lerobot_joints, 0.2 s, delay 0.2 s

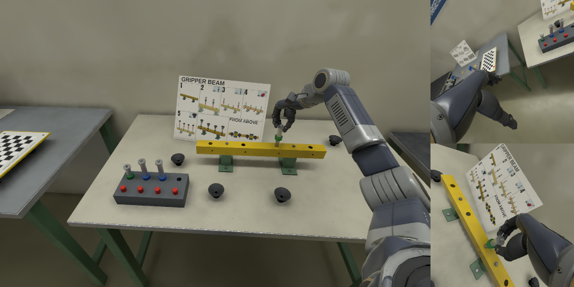R joints 50 76 -49 53 64 -76 -19, 640 -436 201, 0 0 -100, 98 17 0, 18, tips 15 29 124, 23 63 125, 6 61 125, -10 43 56, -22 42 51. L joints 99 84 -39 103 93 -104 3, 327 453 351, 0 0 -100, -100 0 0, 96, tips 15 12 123, 21 -106 124, 4 -106 125, -13 -107 122, -28 -104 102. Torso joints 575. Base. Head -17 39. Camera 115 -25 627, 74 -23 -63, -29 -96 0
{"right_j1.pos": 50.1, "right_j2.pos": 76.1, "right_j3.pos": -49.3, "right_j4.pos": 52.7, "right_j5.pos": 64.5, "right_j6.pos": -75.8, "right_j7.pos": -19.0, "right_grip.pos": 19, "right_thumb_x.pos": 14.6, "right_thumb_y.pos": 28.7, "right_thumb_z.pos": 124.0, "right_index_x.pos": 23.4, "right_index_y.pos": 62.6, "right_index_z.pos": 125.1, "right_middle_x.pos": 5.6, "right_middle_y.pos": 60.9, "right_middle_z.pos": 125.5, "right_ring_x.pos": -9.8, "right_ring_y.pos": 42.7, "right_ring_z.pos": 55.5, "right_little_x.pos": -22.1, "right_little_y.pos": 41.6, "right_little_z.pos": 50.7, "left_j1.pos": 98.7, "left_j2.pos": 83.6, "left_j3.pos": -38.9, "left_j4.pos": 102.8, "left_j5.pos": 93.5, "left_j6.pos": -104.2, "left_j7.pos": 2.6, "left_grip.pos": 100, "left_thumb_x.pos": 15.0, "left_thumb_y.pos": 12.1, "left_thumb_z.pos": 123.1, "left_index_x.pos": 21.1, "left_index_y.pos": -105.7, "left_index_z.pos": 124.2, "left_middle_x.pos": 4.0, "left_middle_y.pos": -106.2, "left_middle_z.pos": 125.3, "left_ring_x.pos": -12.5, "left_ring_y.pos": -106.9, "left_ring_z.pos": 121.5, "left_little_x.pos": -28.1, "left_little_y.pos": -104.4, "left_little_z.pos": 102.2, "t1.pos": 574.7, "forward.pos": 0.0, "left.pos": 0.0, "turn_left.pos": 0.0, "pan.pos": -16.9, "tilt.pos": 39.1}

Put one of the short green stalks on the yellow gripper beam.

{"right_j1.pos": 50.3, "right_j2.pos": 74.8, "right_j3.pos": -49.6, "right_j4.pos": 53.3, "right_j5.pos": 63.9, "right_j6.pos": -75.0, "right_j7.pos": -19.1, "right_grip.pos": 4, "right_thumb_x.pos": 15.4, "right_thumb_y.pos": 43.9, "right_thumb_z.pos": 119.9, "right_index_x.pos": 22.0, "right_index_y.pos": 55.0, "right_index_z.pos": 122.2, "right_middle_x.pos": 6.2, "right_middle_y.pos": 53.0, "right_middle_z.pos": 121.8, "right_ring_x.pos": -10.0, "right_ring_y.pos": 42.6, "right_ring_z.pos": 55.6, "right_little_x.pos": -21.8, "right_little_y.pos": 41.6, "right_little_z.pos": 50.7, "left_j1.pos": 98.7, "left_j2.pos": 83.6, "left_j3.pos": -38.9, "left_j4.pos": 102.8, "left_j5.pos": 93.5, "left_j6.pos": -104.2, "left_j7.pos": 2.5, "left_grip.pos": 100, "left_thumb_x.pos": 15.0, "left_thumb_y.pos": 12.1, "left_thumb_z.pos": 123.1, "left_index_x.pos": 21.1, "left_index_y.pos": -105.7, "left_index_z.pos": 124.2, "left_middle_x.pos": 4.0, "left_middle_y.pos": -106.2, "left_middle_z.pos": 125.3, "left_ring_x.pos": -12.5, "left_ring_y.pos": -106.9, "left_ring_z.pos": 121.5, "left_little_x.pos": -28.1, "left_little_y.pos": -104.4, "left_little_z.pos": 102.2, "t1.pos": 574.8, "forward.pos": -0.1, "left.pos": -0.2, "turn_left.pos": 0.0, "pan.pos": -16.8, "tilt.pos": 39.1}
